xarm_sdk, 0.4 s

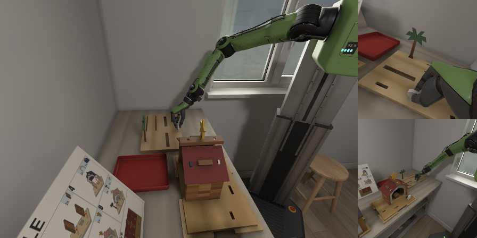R 276 -611 52, 22 16 -96, 59 -81 0, 0, tips 15 38 125, 16 57 126, 7 44 69, -10 40 61. Base. Camera 953 -248 536, -77 -41 -50, -49 87 4
arm.set_servo_cartesian([275.8, -611.1, 52.3, 179.8, -15.8, 36.2])
arm.set_gripper_position(0)
arm.move_thumb(15.3, 38.0, 124.6)
arm.move_index(16.4, 56.8, 125.9)
arm.move_middle(6.6, 43.8, 69.0)
arm.move_ring(-9.7, 40.0, 61.0)
base.move(0.0, 0.0, 0.0)

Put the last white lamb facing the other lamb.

arm.set_servo_cartesian([276.4, -611.9, 58.9, 180.2, -14.4, 36.1])
arm.move_thumb(16.1, 44.4, 122.6)
arm.move_index(17.3, 50.2, 123.8)
arm.move_middle(6.7, 43.9, 66.7)
arm.move_ring(-9.8, 41.8, 59.3)
